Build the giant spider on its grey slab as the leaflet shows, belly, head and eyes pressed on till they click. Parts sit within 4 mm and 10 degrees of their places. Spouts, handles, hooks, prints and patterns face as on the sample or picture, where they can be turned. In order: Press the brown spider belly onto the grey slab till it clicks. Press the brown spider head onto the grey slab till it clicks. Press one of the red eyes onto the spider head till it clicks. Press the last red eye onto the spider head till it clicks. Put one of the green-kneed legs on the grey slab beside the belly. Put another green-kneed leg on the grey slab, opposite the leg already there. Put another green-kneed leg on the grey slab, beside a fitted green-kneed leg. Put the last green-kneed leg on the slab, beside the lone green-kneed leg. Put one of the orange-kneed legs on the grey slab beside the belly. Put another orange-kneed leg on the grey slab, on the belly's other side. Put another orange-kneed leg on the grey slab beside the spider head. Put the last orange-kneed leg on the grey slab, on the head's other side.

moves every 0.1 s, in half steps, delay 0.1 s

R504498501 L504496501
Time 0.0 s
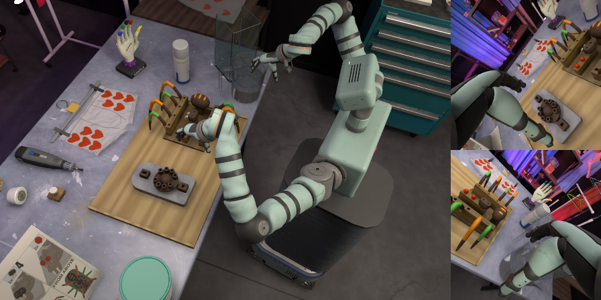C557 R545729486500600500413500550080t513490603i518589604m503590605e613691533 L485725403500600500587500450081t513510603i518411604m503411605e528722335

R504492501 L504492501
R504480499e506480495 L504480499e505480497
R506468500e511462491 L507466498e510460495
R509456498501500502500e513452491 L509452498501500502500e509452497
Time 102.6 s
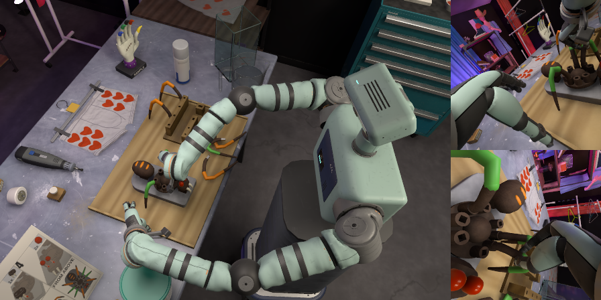C557 R464769413530587539420501560000t512531604i513550605m506538553e522702430 L443761357507592539560528425081t513510603i518411604m503410605e523731305

hold
hold
R504498501t503519492i503481492
R504494501t501507498i501493498
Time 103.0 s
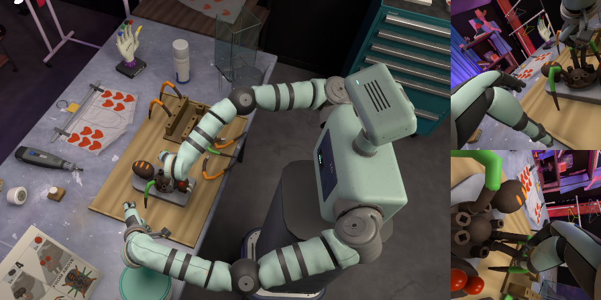C557 R465769413530587539420501560000t512531604i513550605m506538553e522702430 L443761357507592539560528425081t513510603i518411604m503410605e523731305

R504496501t499499500i498500500
Rt498499500i494501500
Rt499498500i498502500
R504492501i499502499
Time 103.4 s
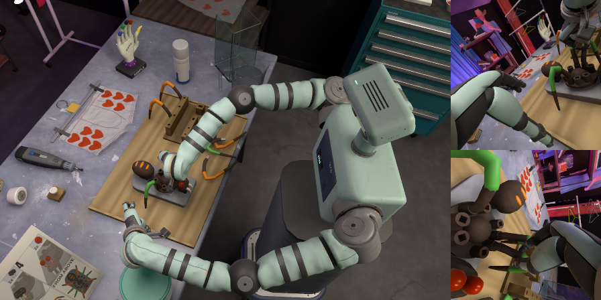C557 R464768413530587538420501560003t512529605i514552606m506538553e522701430 L443761357507592540560528425081t513510603i518411604m503410605e523731305

R498474493t501494500i499505499m500500501
R491458487m500499505
R490454484i499503500m500499506
R490458484m500499506
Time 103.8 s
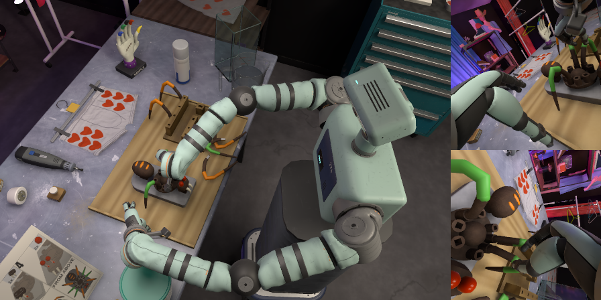C557 R463762410530587538420501560010t512524605i513556605m506537556e522700428 L443761357507592539560528425081t513510603i518411604m503410605e523731304

R494474492m500500502
R501490498m499500502
Rm499500502
hold
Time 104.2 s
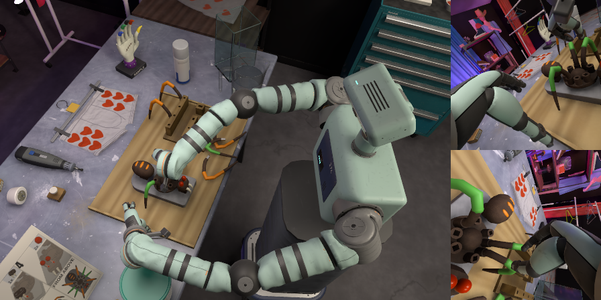C557 R461758408530587538420501560011t513523605i513557605m505536560e523699425 L443761356507592540560528425081t513510603i518411604m503410605e523731305

hold
hold
Rt500499500i500501500m500501501
Rt500492501i500509502m500501510
Rt500481502i503520502m499512530
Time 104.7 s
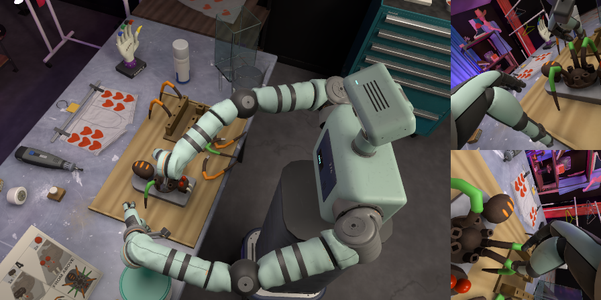C557 R461758408530587538420501560012t513522605i513558605m505536562e523699425 L443761356507592540560528425081t513510603i518411604m503410605e523731305

Rt500472499i503526499m499531539
Rt500475497i505521497m499549530
Ri505513497m501537513
Rm502523502
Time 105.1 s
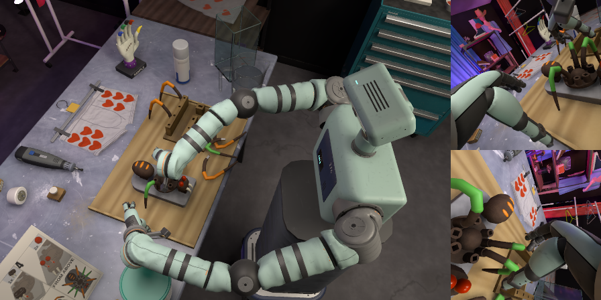C557 R461758408530587538420501560073t512494604i517586605m504574605e523699425 L443761356507592540560528425081t513510603i518411604m503410605e523731305

Rm501511500
hold
hold
hold
R498470493
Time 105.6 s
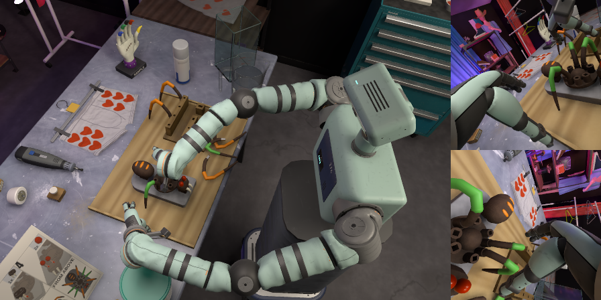C557 R461758408530587538420501560080t512490603i519589604m505589605e523699425 L443761356507592540560528425081t513510603i518411604m503410605e523731305

R494448486499494502500t500508501i501494501m500497500
R511462497496478505500t500513501i501488501m500492500e500448535
R533484514494464507500t500515501i500486501m500488500
R548496529493456504500t500513500i500488500m500488500
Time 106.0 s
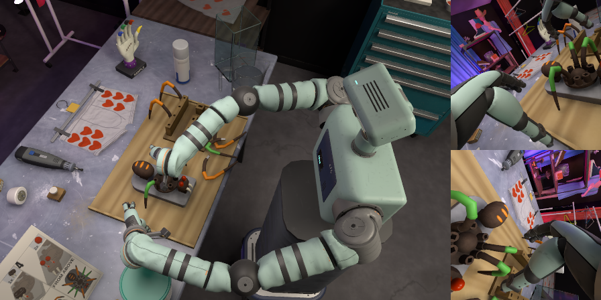C557 R461752406526588540416500554075t513497604i520582605m505586605e523693427 L443761356507592540560528425081t513510603i518411604m503410605e523731305

R558504536491448503500t500513500i500488500m500488500
R565510541490442505500t500513500i500489500m500488500
R567512541488440505500t500513500i500488500m500488500
R568512539487440502500t500504500i500493500m500488500
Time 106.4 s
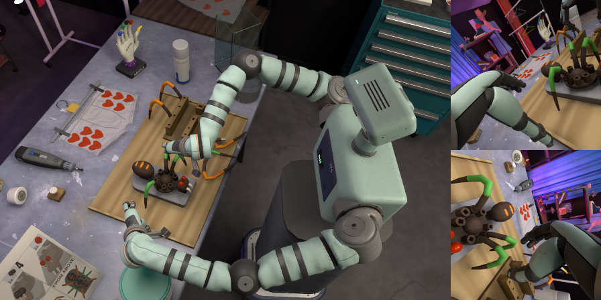C557 R471753414505591540402498518043t512513604i520567605m505571606e525681452 L443761357507592539560528425081t513510603i518411604m503410605e523731305

R567512541487440500500t500503500i500494500m500495500
R565512541488438498500t500503500m500494500
R567512541486438498500t500501500i500499500m500498500
R566512543486440498500t501506499i499496499m500495499
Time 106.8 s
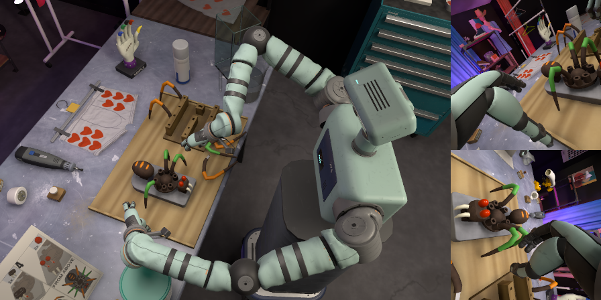C557 R485756422487595530404496471027t512519605i520558606m505560606e535684481 L443761357507592540560528425081t513510603i518411604m503410605e523730305

R564514544489440497500t500501500i500499500m500499500
R564516542489438495500t501508498i500496499m500496498
R563520540488438492500t500499500i500501500m501500500
R558522536488442490500i500501500
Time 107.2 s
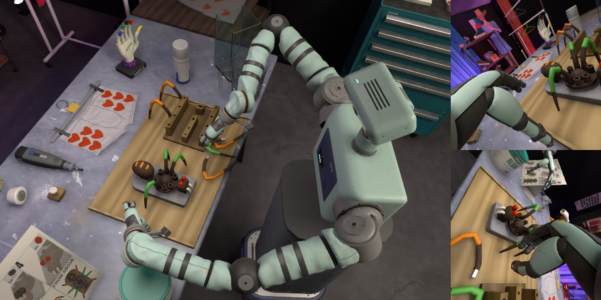C557 R498759431479597513427493432020t513523604i520556605m505557605e554688502 L443761357507592539560528425081t513510603i518411604m503410605e523730305

R546526528492452493500m500501501e534474510
R533528521493462494500e513480500
R528528519495468494500e510510507
R526544516495468494500e507546517
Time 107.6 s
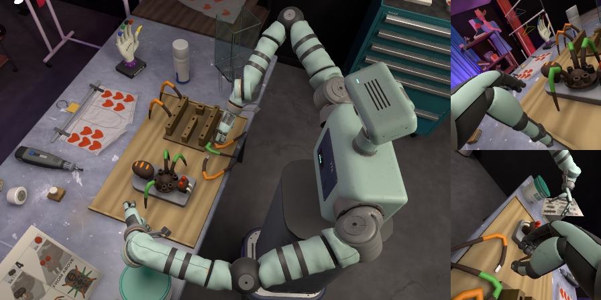C557 R509765438482598499457491410022t513522604i520556605m505557605e564684507 L443761357507592539560528425081t513510603i518411604m503410605e523731305

R529570515495464494500
R522578511495472496500
R508568502497486497500
R501544498500494500500
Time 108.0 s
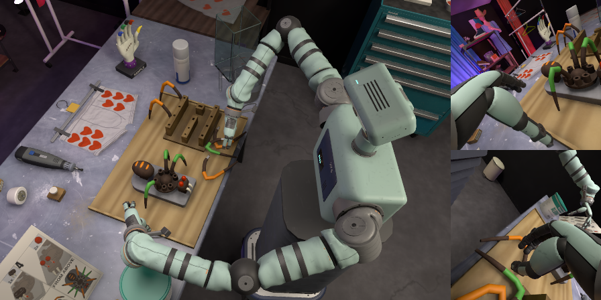C557 R513779441487599492479489403022t513522604i520556605m505557605e565698510 L443761357507592539560528425081t513510603i518411604m503410605e523731305

R501516496
hold
hold
hold
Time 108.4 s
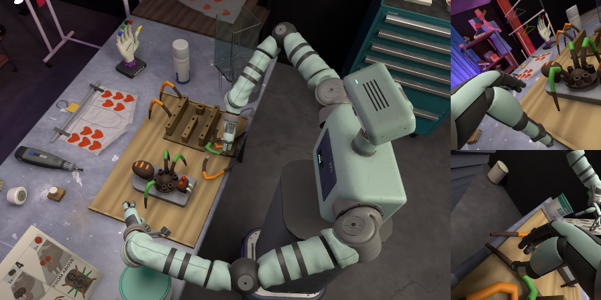C557 R513786441488599491481489402022t513522604i520556605m505557605e563702510 L443761357507592539560528425081t513510603i518411604m503410605e523731305

hold
hold
R501498496
hold
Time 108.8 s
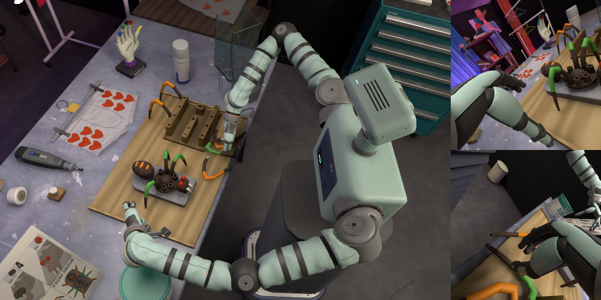C557 R513785441487599491481489402022t513522604i520556605m505557605e563702510 L443761357507592539560528425081t513510603i518411604m503410605e523731305

hold
R502498499
R501510498
R499524496500498500500
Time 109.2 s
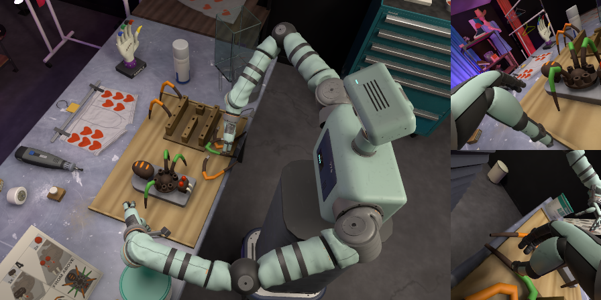C557 R513786440488599491481489402022t513522604i520556605m505557605e562702510 L443761357507592539560528425081t513510603i518411604m503410605e523731305

R497530497
R499530498t500502500i500498500m500497500
R499524496t500504500i500496500m500495500
R499520496m500495500
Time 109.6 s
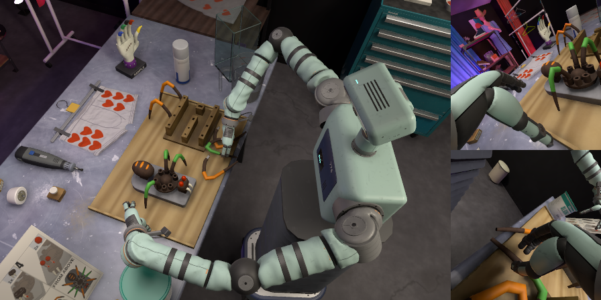C557 R512792440488599491482489402021t513522604i520556605m505556605e560707509 L443761357507592539560528425081t513510603i518411604m503410605e523731305

Rt500504500i500496500m500495500
R502500499i500496500m500495500
Rt500503500i500496500m500495500
Rt500504500i500496500m500495500
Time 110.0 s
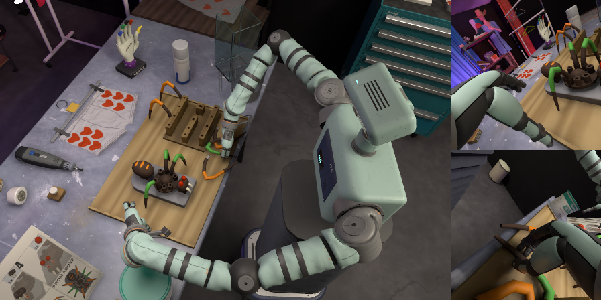C557 R512795440488599491482489402012t513526604i520551605m505550606e559710508 L443761357507592539560528425081t513510603i518411604m503410605e523731305

Rt500499500i500496500m500500499
Ri500495500m500500499
Ri500495500
Rt500505499i500499499m500497499
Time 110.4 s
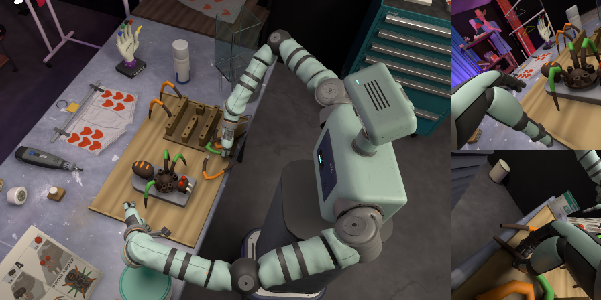C557 R512795440488599491482489402009t513526604i520547606m505548605e559710508 L443761357507592539560528425081t513510603i518411604m503410605e523731305

Rt501510498i499498498m500495498
R502498499t501513497i499497498m500494498
hold
hold
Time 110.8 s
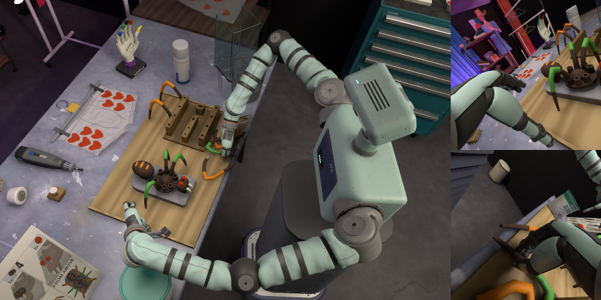C557 R512795440488599491482489402007t513527604i520546605m505547605e559709508 L443761357507592539560528425081t513510603i518411604m503410605e523731305

hold
Ri499495498
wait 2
R502468499e500476500
R501436498501498502500e506454500
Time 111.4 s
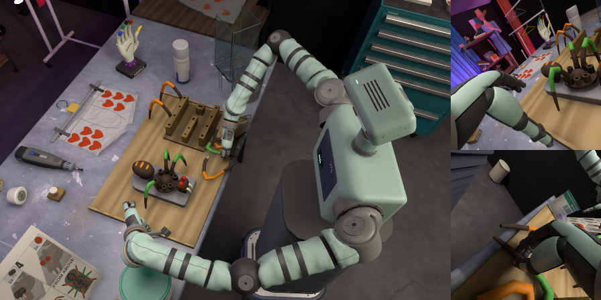C557 R512795440488599491482489402006t513528604i520546605m506547605e559709508 L443761357507592539560528425081t513510603i518411604m503410605e523731305

R497412495503496503500e507442498
R492400491508490502500
R483396487515482505500
R474398482520476508500
